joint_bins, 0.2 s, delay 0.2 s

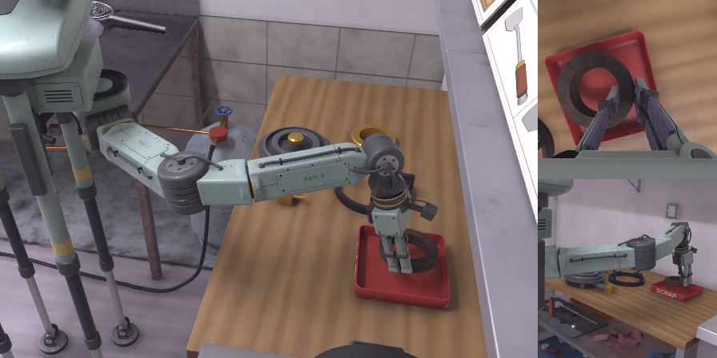R joints 62 98 -84 63 85 -83 -147, 848 -359 76, 27 -17 -95, -51 -86 1, 23. Torso joints 598. Base. Camera 495 -1111 912, 8 77 -63, 100 -9 2

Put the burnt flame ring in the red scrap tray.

130 126 128 132 127 129 129 0 128 128 128 128
